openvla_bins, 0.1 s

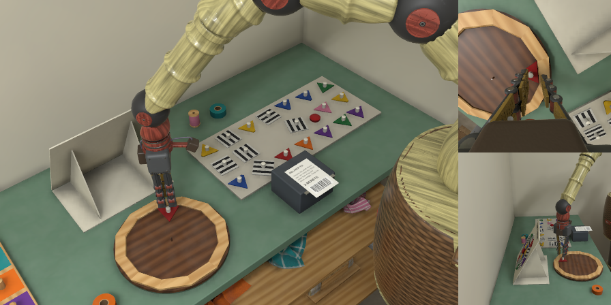R -154 106 1363, 4 73 69, -8 -68 73, 24. Camera 1066, -5 -73 -68

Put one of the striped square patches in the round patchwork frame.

139 116 135 128 128 128 46
